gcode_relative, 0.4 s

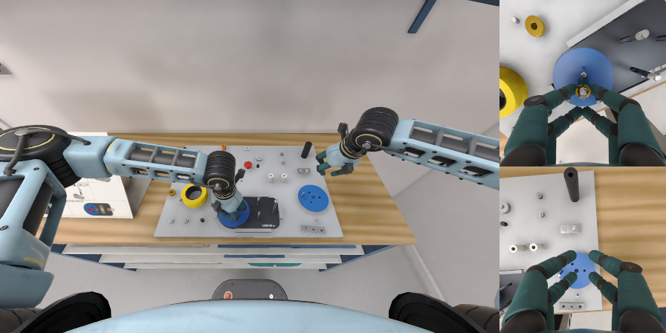R 464 -258 146, 30 -2 -95, -7 -100 0, 16, tips 19 -16 131, 19 16 131, -19 17 131, -19 -16 131. L 352 64 64, 2 0 -100, -50 -86 -1, 14, tips 19 16 130, 19 -15 130, -19 -7 128, -19 6 128. Base. Head 0 52. Camera 129 -1 576, 62 0 -78, 0 -100 0

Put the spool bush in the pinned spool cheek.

T1 G91 G1 X0.0 Y0.0 Z0.0 A0.0 B0.0 C0.0 S16.7
T2 G91 G1 X0.0 Y-0.1 Z-5.2 A0.0 B0.0 C0.0 S0.0
T2 M100 (thumb) 0.0 5.9 2.0
T2 M100 (index) 0.0 -8.1 3.5
T2 M100 (middle) 0.0 -3.0 1.4
T2 M100 (ring) 0.0 2.3 1.4
